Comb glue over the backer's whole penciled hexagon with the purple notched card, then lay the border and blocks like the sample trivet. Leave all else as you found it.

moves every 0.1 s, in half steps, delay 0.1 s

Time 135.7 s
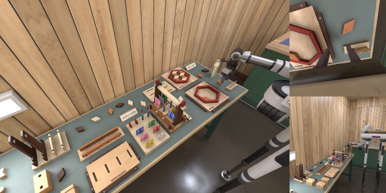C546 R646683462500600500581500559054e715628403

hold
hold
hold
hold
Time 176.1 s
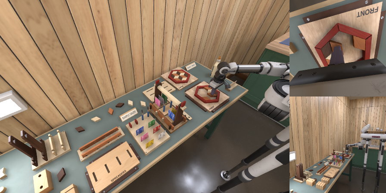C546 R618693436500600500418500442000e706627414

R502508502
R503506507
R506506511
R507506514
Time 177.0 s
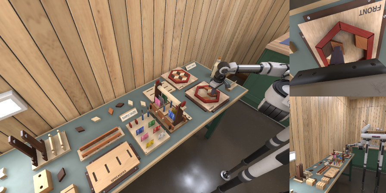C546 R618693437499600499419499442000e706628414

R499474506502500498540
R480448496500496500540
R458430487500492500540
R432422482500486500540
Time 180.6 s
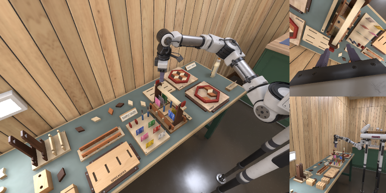C546 R515628406500600500484500401054e599594423

B504533500
B505535500
B505538500
B505541500
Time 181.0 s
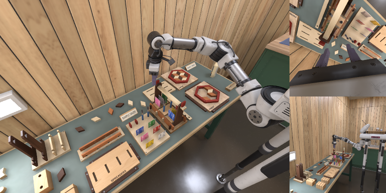C546 R501628398500600500484500401054e587594417

B505543500
B505545500
B506546499
B506547499
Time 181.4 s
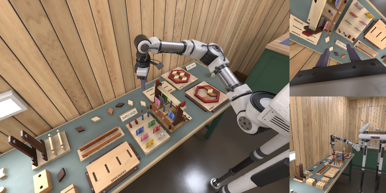C546 R486628390500600500483500401054e571594408

B506548500
B506549500
B506549500
B506549500
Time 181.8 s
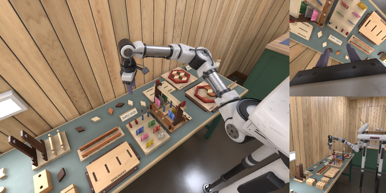C546 R471628382500600500483500401054e554594399

B505548500
B505547500
B506546500
B506545500
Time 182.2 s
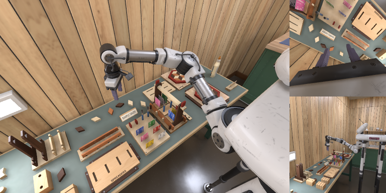C546 R452628372500600500483500401054e537594390

B505543500
B505541500
B505538500
B505536500
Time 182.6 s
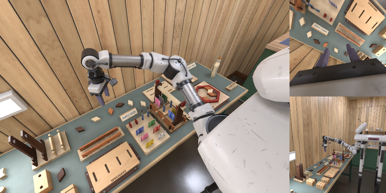C546 R439628365500600500483500401054e523594382

B504533500
B503530500
B503526500
B503522500
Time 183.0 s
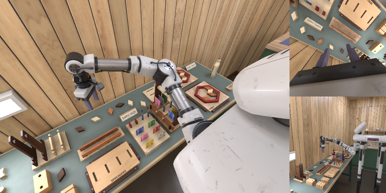C546 R427628358500600500483500401054e512594376

B502519500
B502515499
B501511500
B501507500
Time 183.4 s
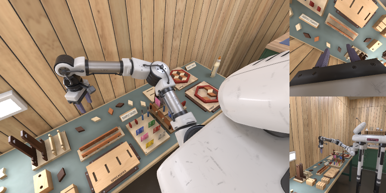C546 R421628355500600500483500401054e506594373

hold
hold
hold
R496512507
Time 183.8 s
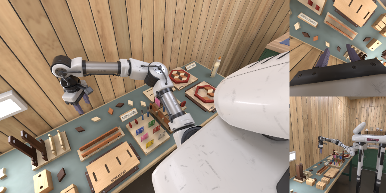C546 R420628355500600500483500401054e506594373

R493528515500502500500
R486552528500506500500
R482570539500510500500
R477586550500514500500
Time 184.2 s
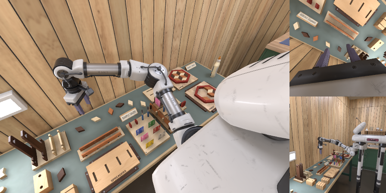C546 R418637359500600500480500402054e505599374

R474594556500516500500
R474598558500518500500
R474598556500520500500
R474598556502520500500
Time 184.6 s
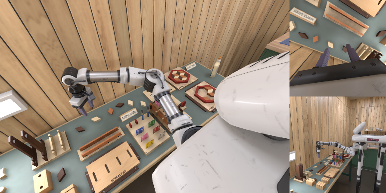C546 R413654369500600500470500405054e502608376

R474596556502520500500
R474598556502520500500
R474598554500518500500
R478592548500514502500
